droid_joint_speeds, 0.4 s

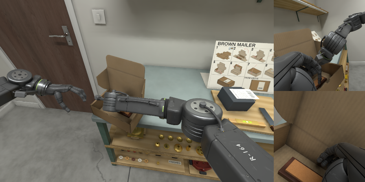R joints 76 -9 -97 69 35 -80 112, 563 155 49, 15 19 -97, 93 -35 8, 53, tips 13 6 105, 18 72 106, 4 72 105, -10 73 102, -23 74 92. L joints 60 79 -66 92 149 -69 -51, 443 302 171, -26 -56 -79, -58 74 -33, 61, tips 12 -3 105, 18 -76 105, 3 -76 105, -10 -77 102, -23 -78 91. Torso joints 677. Base. Head 7 42. Camera 137 14 554, 73 9 -67, 13 -99 0

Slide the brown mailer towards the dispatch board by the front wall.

[0.25, 0.24, 0.04, 0.62, 0.33, -0.02, 0.15, 0.41, 0.000, 0.016, -0.001, 0.000, -0.009, -0.002, 0.001, -0.008, -0.001, 0.000, -0.008, 0.000, 0.000, -0.007, 0.000, 0.00, 0.00, 0.00, 0.00, 0.00, 0.00, 0.00, 0.24, 0.000, 0.000, 0.000, 0.000, 0.000, 0.000, 0.000, 0.000, 0.000, 0.000, 0.000, 0.000, 0.000, 0.000, 0.000, -0.001, 0.000, 0.000, 0.000, 0.00, 0.00]
